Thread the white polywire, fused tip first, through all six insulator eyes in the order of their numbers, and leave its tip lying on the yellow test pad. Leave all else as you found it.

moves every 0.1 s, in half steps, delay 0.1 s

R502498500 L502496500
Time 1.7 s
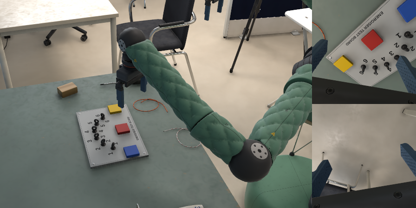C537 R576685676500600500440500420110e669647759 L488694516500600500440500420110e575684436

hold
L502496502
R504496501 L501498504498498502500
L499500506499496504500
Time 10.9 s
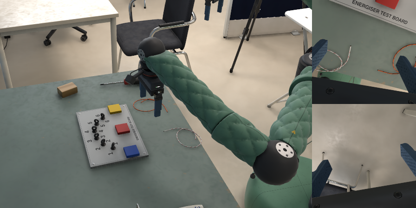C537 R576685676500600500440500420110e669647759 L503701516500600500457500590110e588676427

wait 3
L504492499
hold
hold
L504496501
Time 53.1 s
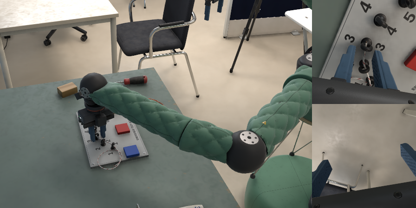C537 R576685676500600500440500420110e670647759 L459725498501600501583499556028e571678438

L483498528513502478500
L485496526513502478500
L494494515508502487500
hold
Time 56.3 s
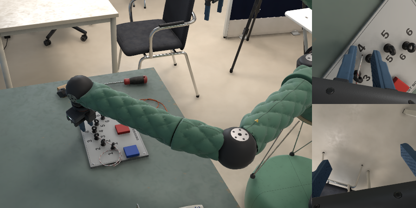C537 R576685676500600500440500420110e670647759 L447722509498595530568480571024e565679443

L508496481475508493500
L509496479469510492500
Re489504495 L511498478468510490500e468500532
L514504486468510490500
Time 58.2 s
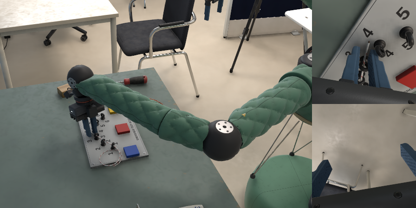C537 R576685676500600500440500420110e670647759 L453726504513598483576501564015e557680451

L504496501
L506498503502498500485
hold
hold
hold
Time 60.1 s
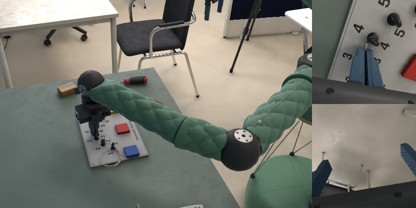C537 R576686676500600500440500420110e670647759 L455725504498600504588500547002e568679441

L507496505500518500500
R502498500 L507496505500520500500
L505496505500518500500
L501496506500520500500
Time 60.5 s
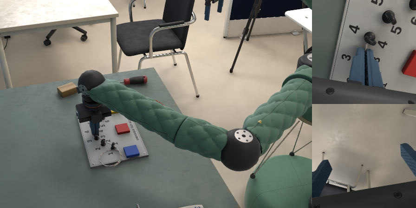C537 R576685676500600500440500420110e670647759 L455725504498600505592500538002e568679441

L497496508500520500500
L497496508500520500500
L497496508500520500500
hold
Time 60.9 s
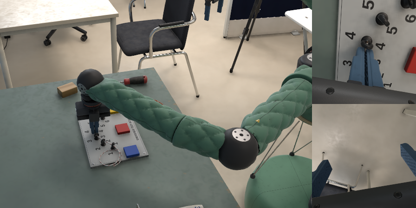C537 R576686676500600500440500420110e670647759 L455725506499600505597500524002e566679442

L502496502500504500526
L502496500
hold
hold
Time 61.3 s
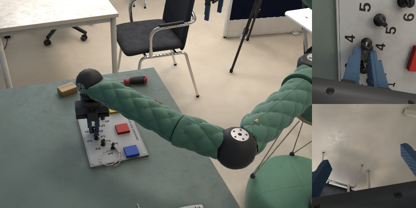C537 R576686676500600500440500420110e669647759 L454725507500600505598500518023e566679443

hold
hold
hold
hold
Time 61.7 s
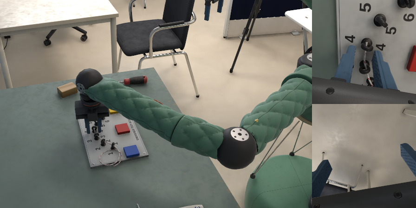C537 R576686676500600500440500420110e670647759 L454725507500600505598500518028e565679443

L504496499
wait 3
L500496514499500490500
L497496527499502478500
L495496537498502472500
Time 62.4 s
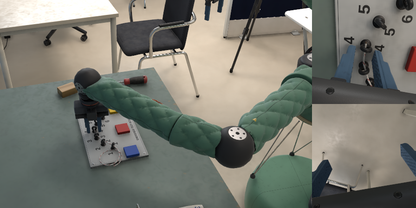C537 R576685676500600500440500420110e670647759 L454725509505600505598494518028e564680444

R502498502 L496496531499502474500
L500496518498502484500
hold
R506494497 L504494499500500500500
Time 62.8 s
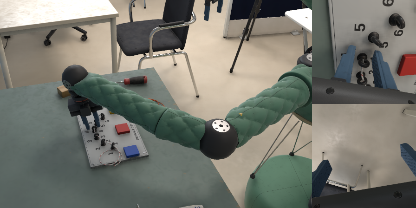C537 R575686676500600500440500420110e669647759 L453725513520598503596479517028e555681454

hold
hold
R500500502 L502496502500500500472
hold
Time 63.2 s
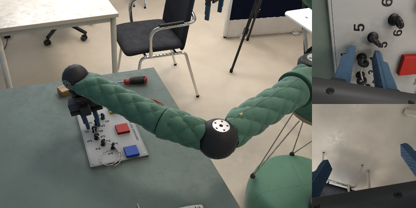C537 R576685676500600500440500420110e670647759 L453725514520598504596479517028e555681454

hold
R504496499
L502496500502498502500
L501494504511488505500
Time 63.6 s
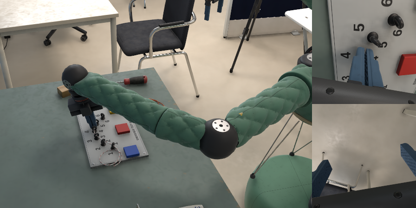C537 R576685676500600500440500420110e670647759 L453725514520598504596479517002e555681454

L499490506519480506500
L497488506525476507500
L495486509525474509500
L495486511523476509500
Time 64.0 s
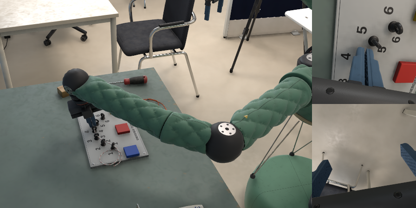C537 R576685676500600500440500420110e670647759 L452724515514597521594480528002e558681450

L494486515521480507500
L489484522513488504500
L488486530
L493490521
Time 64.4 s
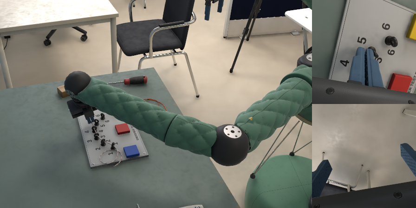C537 R576685676500600500440500420110e670647759 L449721519507594533591480537002e561680447

L499494506500500500522
R504496499
L504494499
hold
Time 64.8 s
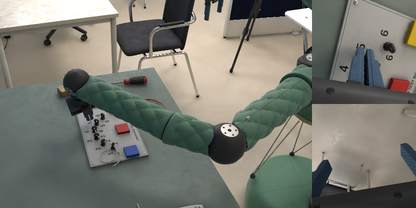C537 R575685676500600500440500420110e669647759 L448721520507594533591480537003e560680449

hold
hold
hold
hold
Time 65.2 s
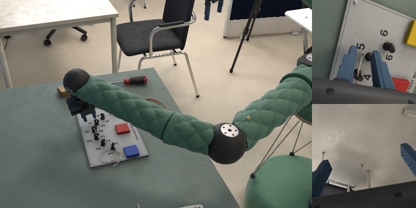C537 R576685676500600500440500420110e670647759 L449721521507594533591480537024e560680449

hold
L503498492486504502491
L502498482470508502500
L499498480464512503500
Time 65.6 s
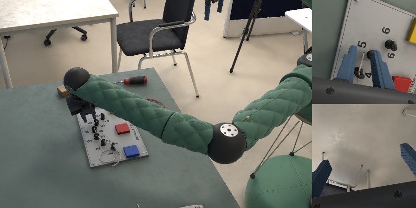C537 R576685676500600500440500420110e670647759 L449721519507596526592483536023e559680449

L500498482464512503500e471498528
L508504485464510503500e477498523
L517510490466510502500e480502519
L519514494466510500500e480506521
